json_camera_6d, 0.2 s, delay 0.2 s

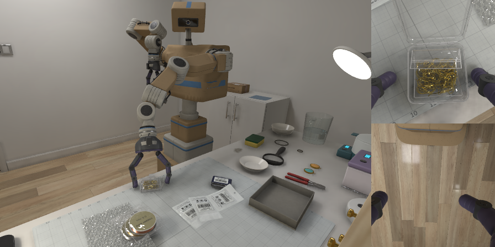R -172 -193 1151, -3 94 33, 64 27 -72, 83, tips 0 -62 147, 0 38 147. L -112 190 693, 12 96 -24, -97 6 -24, 87, tips 0 52 146, 0 -51 147. Camera 428, 3 -95 -32
{"right": {"position": [-0.172, -0.193, 1.151], "rotation": [0.768, -0.189, 0.612, 0.639, 0.269, -0.720], "gripper": 0.083, "thumb": [0.000, -0.062, 0.147], "index": [0.000, 0.038, 0.147]}, "left": {"position": [-0.112, 0.190, 0.693], "rotation": [0.220, -0.259, -0.940, -0.968, 0.057, -0.243], "gripper": 0.087, "thumb": [0.000, 0.052, 0.146], "index": [0.000, -0.051, 0.147]}}

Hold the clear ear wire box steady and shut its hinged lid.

{"right": {"position": [-0.172, -0.192, 1.151], "rotation": [0.768, -0.188, 0.612, 0.640, 0.268, -0.721], "gripper": 0.076, "thumb": [0.000, -0.062, 0.147], "index": [0.000, 0.030, 0.147]}, "left": {"position": [-0.112, 0.192, 0.692], "rotation": [0.220, -0.259, -0.940, -0.968, 0.057, -0.242], "gripper": 0.077, "thumb": [0.000, 0.046, 0.146], "index": [0.000, -0.047, 0.147]}}
